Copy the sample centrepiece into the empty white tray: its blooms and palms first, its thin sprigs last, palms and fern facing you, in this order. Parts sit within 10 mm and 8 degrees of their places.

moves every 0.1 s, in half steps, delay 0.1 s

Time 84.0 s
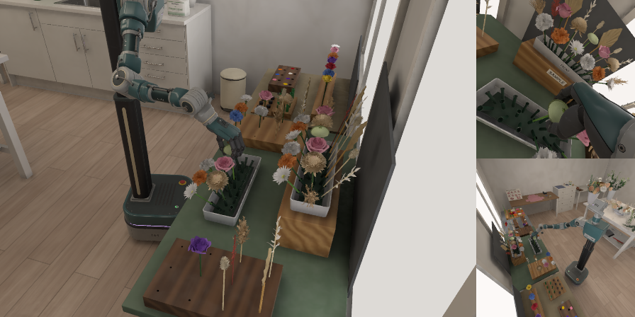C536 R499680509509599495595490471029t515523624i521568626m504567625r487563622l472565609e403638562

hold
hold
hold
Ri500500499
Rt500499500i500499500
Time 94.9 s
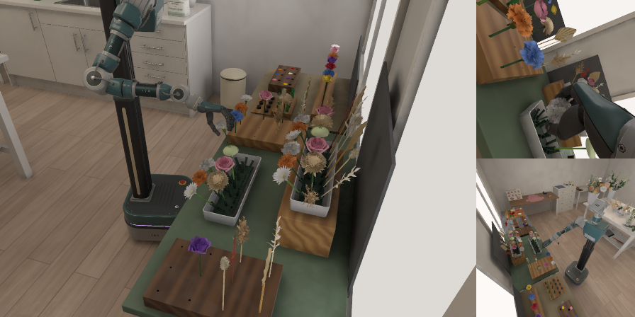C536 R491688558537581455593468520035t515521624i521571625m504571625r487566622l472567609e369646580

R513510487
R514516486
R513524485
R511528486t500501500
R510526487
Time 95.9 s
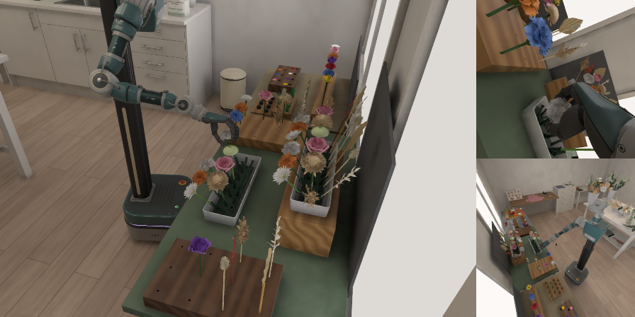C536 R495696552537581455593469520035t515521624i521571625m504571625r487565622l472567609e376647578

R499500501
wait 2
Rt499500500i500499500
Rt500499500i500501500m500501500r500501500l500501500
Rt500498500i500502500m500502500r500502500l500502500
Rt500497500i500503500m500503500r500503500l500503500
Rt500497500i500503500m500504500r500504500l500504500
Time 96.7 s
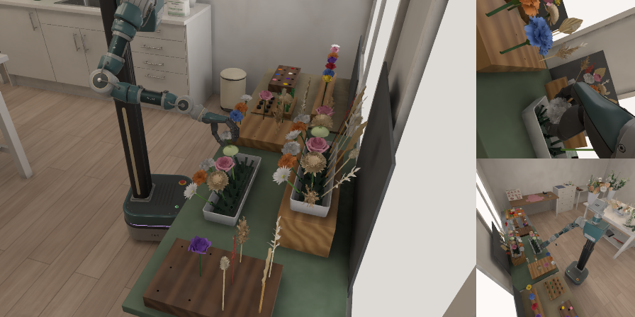C536 R496696552537581455593469520037t515520624i521572625m504572625r487566622l472568609e376647578

Rt500492500i500509500m500508500r500511500l500513500
Rt500488500i500513500m500512500r500515500l500518500
Rr500513500
Rr500510500l501507500
Rl501502500
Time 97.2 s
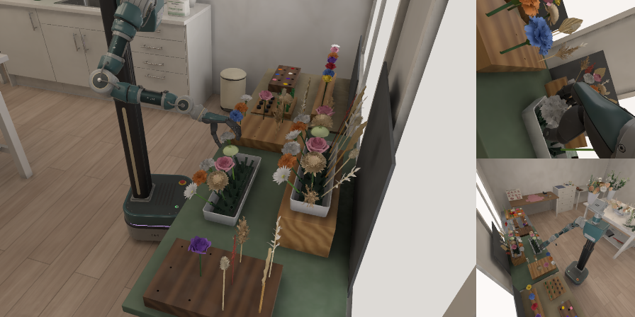C536 R495696552537581455593469520062t515508624i521585625m504585625r487582622l472587609e376647578

hold
R497494506
R491484511
R483466523
R473446532
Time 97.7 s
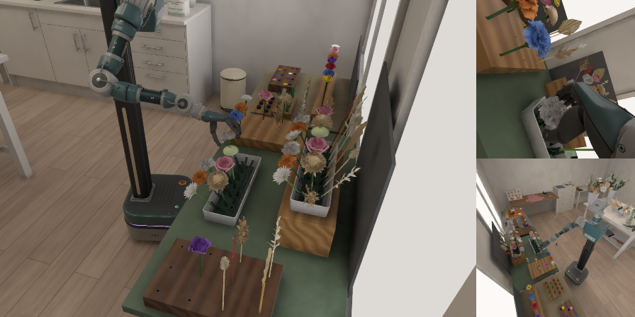C536 R495695553537581455593469520065t515506624i521587625m504586625r487587622l473589609e375647578

R471432548503498503500
R476424564508498509500
R494430576515496516500
R514446585523494520500
R531464588527494524500e568498458
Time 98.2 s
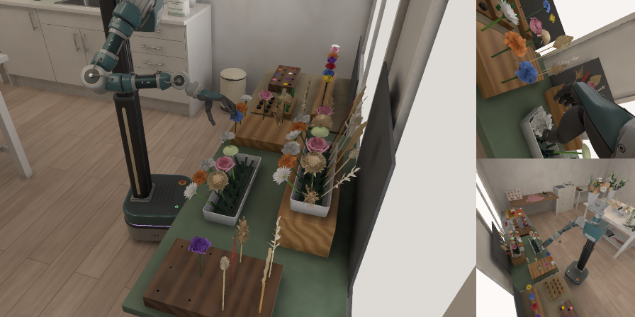C536 R490678567532586461594473520065t515506624i521587625m504586625r487587622l473589609e369643577

R539480591530494527500e588508467
R543490592528492528500e599512475
R543500592528492528500
R543504589528494526500
R543504589528494526500
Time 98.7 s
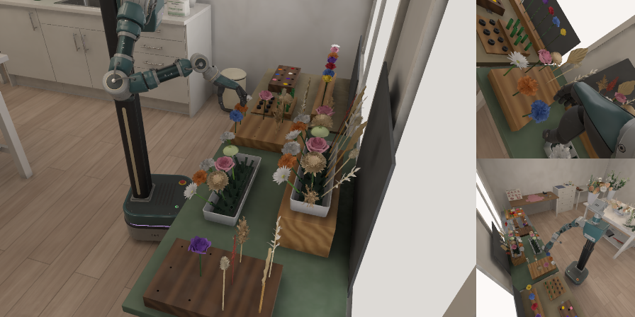C536 R500675591512598486597491521065t515506624i521587625m504586625r487587622l473589609e391645570

R538504584524496521500
R532504572518496516500
R522506557511498509500
R513508535
R504510518
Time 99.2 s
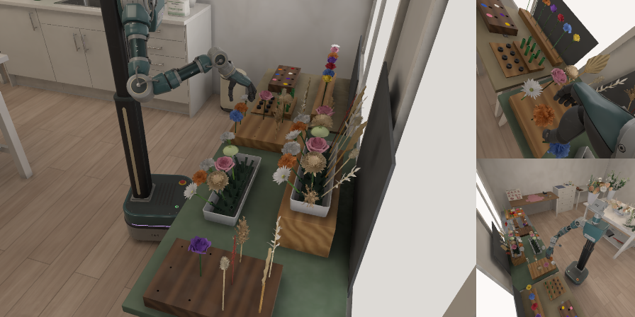C536 R509676610498600502597501523065t515506624i521587625m504586625r487587622l473589609e411650574

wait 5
R497498503
hold
hold
hold
R499506501t500498500i500503500m500503500r500503500l500502499
R497518500
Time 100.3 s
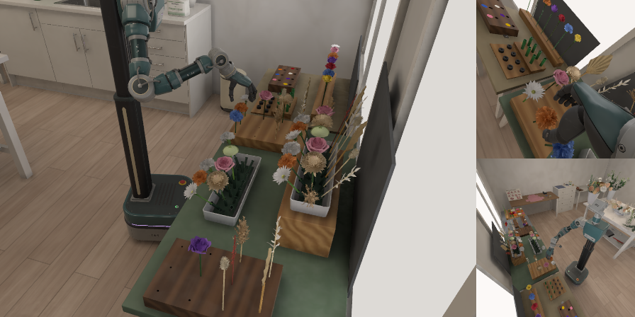C536 R509677611499600502597501523065t515506624i521587625m504586625r487587622l473589609e412651576

R497536500i500502500
R499550501
R500554503l499504499
R499548501
R497534503
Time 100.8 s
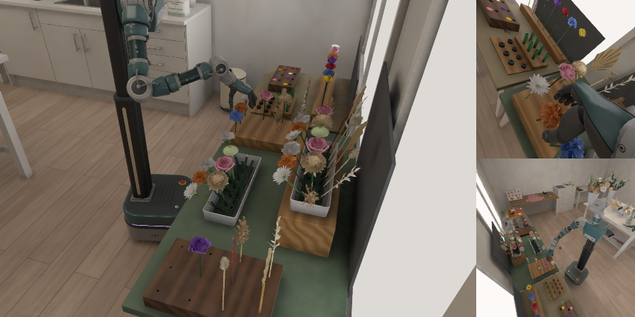C536 R509687610498600502597501523070t515504624i521589625m504589625r487590622l473588609e409652578

R497522503
hold
hold
hold
Rt500504500i500497500m500497500r500498500l500497501
Rt500509500i500491500m500492500r500493500l500492501
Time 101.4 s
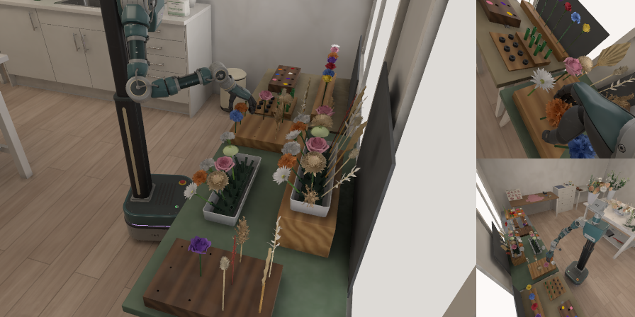C536 R509692611499600502597501523070t515504624i521589625m504589625r487590622l472591608e408653579

Rt500513500i500488500m500488500r500489500l500488501
Rt500512500i500488500m500488500r500489500l500489500
Rt501503500i500499500m500499500l500496499
Rt501509499i500496500m500499500r500495499l500497499
Rt500501500m500497500l500499500
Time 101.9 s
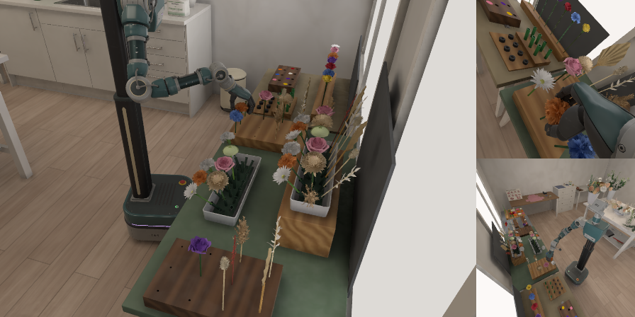C536 R509692610499600502597501523045t515517624i521577625m504578625r487577622l473578609e408653579

Rt500503500m500498500r500498500
Rt501509499i500494499m500497500r500496500l500496500
Rt502518496i500491498m500497499
Rt501514497i499493499
R499486501i499491499m500496500r500496500l500496500
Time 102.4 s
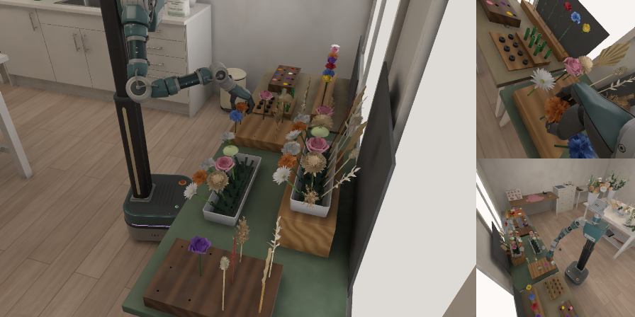C536 R509692610498600502597501523034t515524624i521574625m504573624r487572621l473573609e408653579

R499470501t500505499i499493499m500498500
R499444501t500502500i500494500m500500501e511494492
R499420501t500501500i500496500
R497398497t500500501i500498500m500502500
R494390491
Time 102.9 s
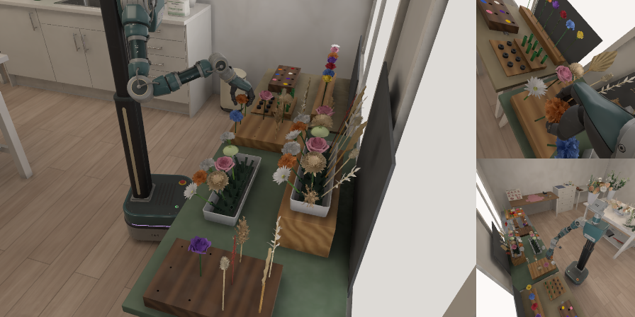C536 R509680610499600502597501523035t515522624i521573625m504572625r487568621l472570609e410652577

R490388479t501500500i500499500m500501500
R486392466
R478406446t500500499
R471422428
R465440414496500496500e459466462
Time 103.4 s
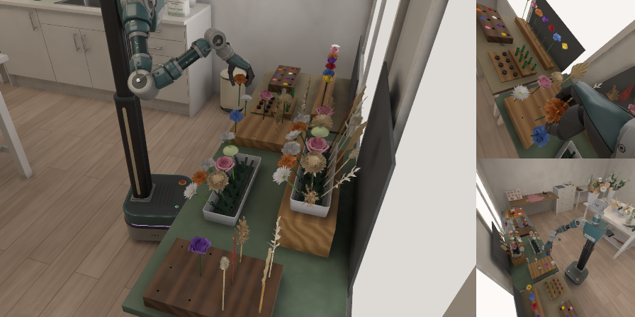C536 R507655603499600502597500523037t515521624i521573625m504573625r487568621l472570609e416643568

R462454405490502490500t500500501m500501500
R458466404486502483500i500501500
R455476404482502479500
R451498408480504474500
R447520412480504474500i500498500m500499500r500498500l500499500
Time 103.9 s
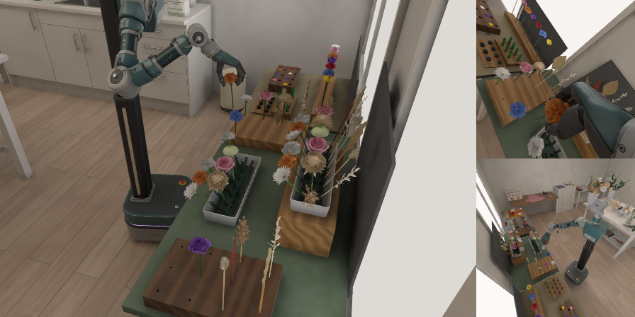C536 R497644575512599493597490522039t515520625i521573625m504574625r487568621l472570609e400638562

R442546419479504476500
R444564429478504474500r500499500
R448580436478506474500
R458588440479506476500
R472594443480504477500
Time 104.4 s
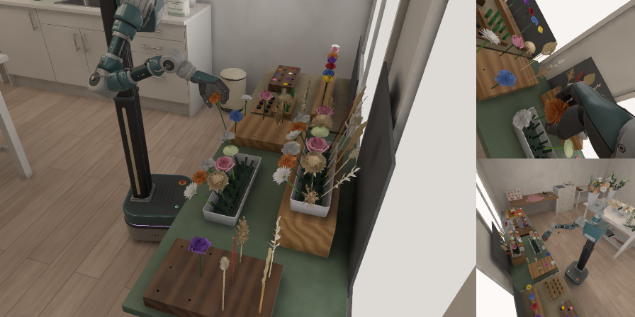C536 R483659555532591474594473521038t515520625i521572625m504573625r487567621l472569609e374648579

R488594448483504477500
R502584456486504483500
R512568466490502490500e508510511
R516544479494500494500e516508499
R513526490e513504496
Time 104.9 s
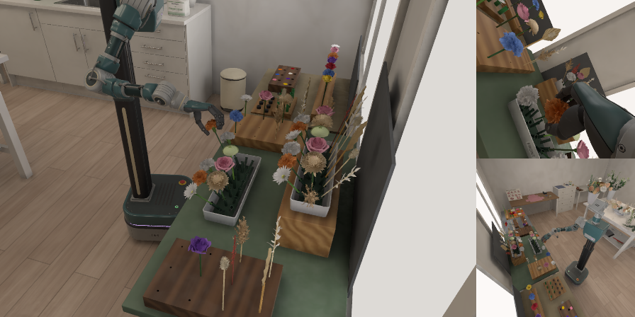C536 R482680543544582463590463523038t515519625i521572625m504573625r487567621l472569609e367651590

R507510499e507500493
R503502503
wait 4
R501498501
hold
hold
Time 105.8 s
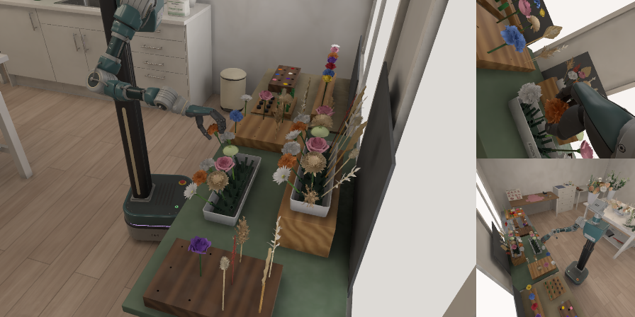C536 R483682543544582463589462523038t515519625i521572625m504573625r487567621l472569609e369652590

hold
R500514503497502500500
R501526501496502499500
R503526500496502499500
R506514497
R506508497
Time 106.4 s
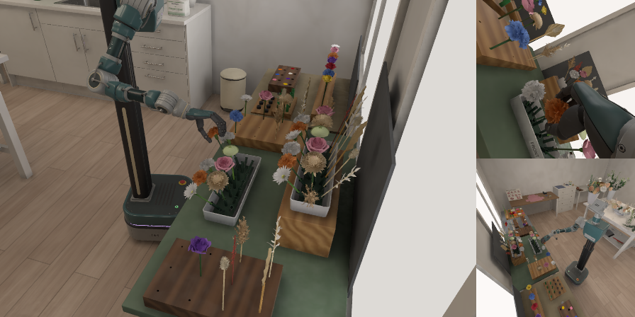C536 R484686542544581461590462523038t515519625i521572625m504573625r487567621l472569609e369653591

R509506494
R511506492
R516510490
R516518490
R516526490
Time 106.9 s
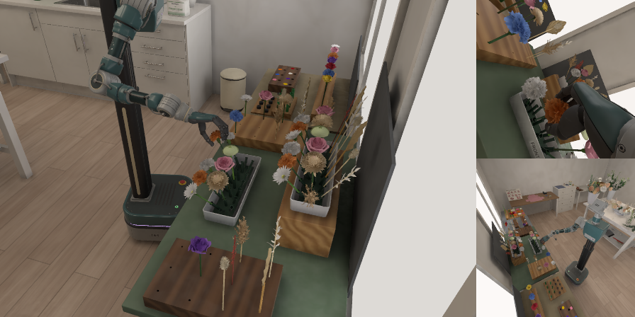C536 R486688540544581461590462523038t515519625i521572625m504573625r487567621l472569609e372653589

R513528490
R511524492
R507520496
R504512499
hold
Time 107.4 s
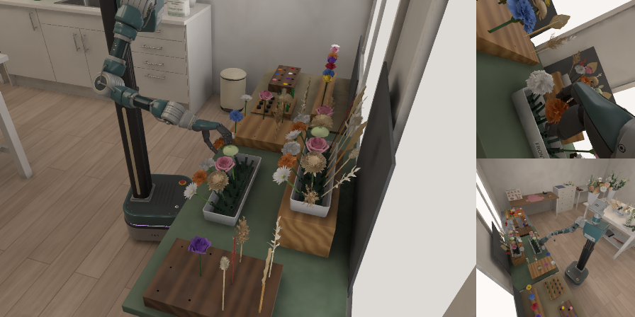C536 R489695537544581461590462523038t515519625i521572625m504573625r487567621l472569609e376653587

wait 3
Rt500501500i500499500
Rt500499500i500501500m500501500r500501500l500501500
Rt500498500i500502500m500502500r500502500l500502500
Rt500497500i500503500m500503500r500503500l500503500
Rt500496500i500503500m500504500r500504500l500504500
Rt500492500i500508500m500508500r500512500l500513500
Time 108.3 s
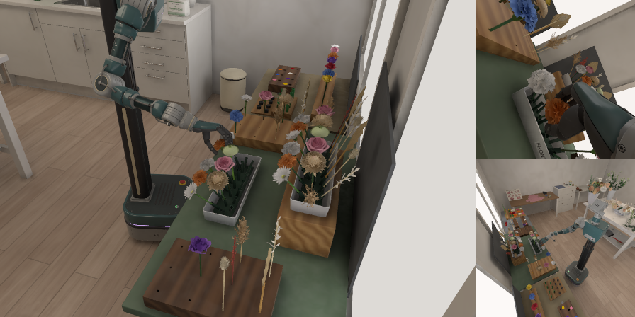C536 R490696537544581461590462523042t515518625i521574625m504575625r487569621l472571609e376653587

Rt500489500i500512500m500512500r500517500l500517500
Rt500492499m500508500
Rm500504500r500508500
Ri500501500m500501500
hold
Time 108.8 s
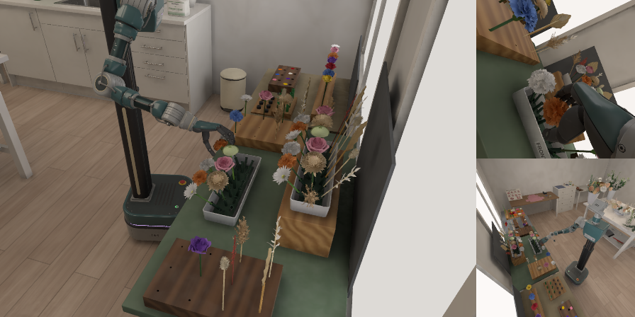C536 R490696537544581461590462523064t515507624i521586626m504586625r487586622l472589609e376653587

R497494503
R491486508
R482468518
R470448530
R467434541500498500500e463496522
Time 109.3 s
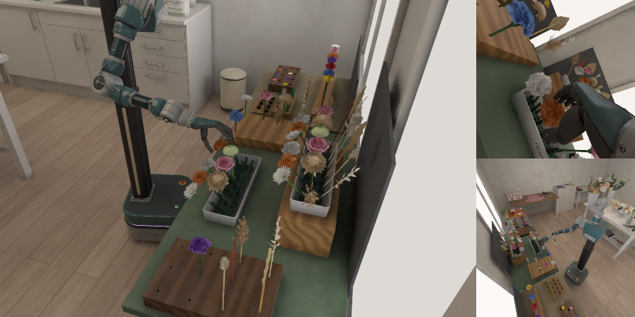C536 R487692539544581461590462523065t515507624i521587626m504587625r487587622l472589609e374653588

R474430554501496501500
R493436566503490509500
R517444579504482513500
R539458585504476518500
R555470587507472521500e555496451
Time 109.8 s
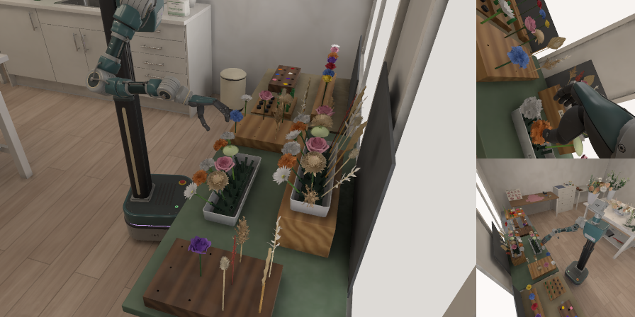C536 R485676555543584466589467530065t515507624i521587626m504587625r487587622l472589609e368652591

R560478584508470523500e572494442
R562482582508470523500e582490441
R562484582508470523500e591488444
R562484582508470523500e599484450
R562484582508470523500e606484457
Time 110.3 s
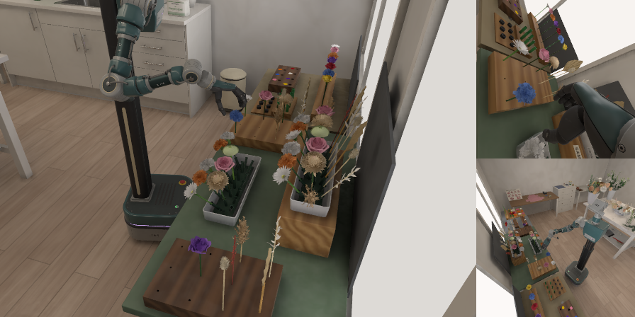C536 R501671576532593482584481551065t515507624i521587626m504587625r487587622l472589609e386651578

R562484582508470523500e613484470
R563484581508470523500e617484482
R563484581508470523500e620484499
R563484581508470523500e622486512
R562484582510470521500e621486526
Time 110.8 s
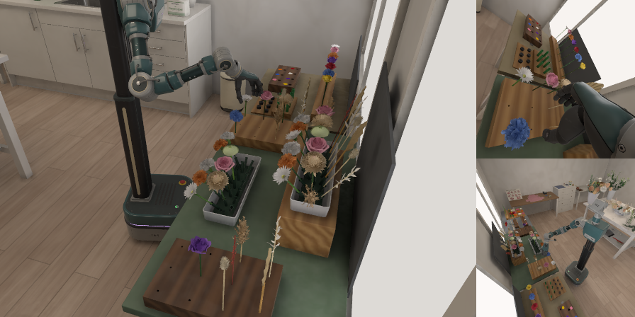C536 R517668596515599495570493571065t515507624i521587626m504587625r487587622l472589609e415647572

R563486581508472520500e619484537
R562488582507476518500
R558494578506482514500
R548502565504488507500
R532510547503494503500
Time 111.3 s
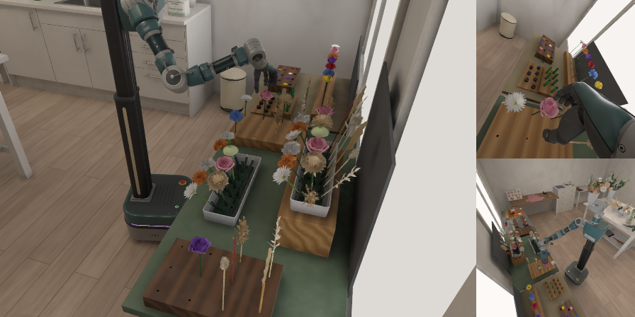C536 R531665615500600502555498583065t515507624i521587626m504587625r487587622l472589609e444642581

R515514527
R504512513
hold
hold
hold
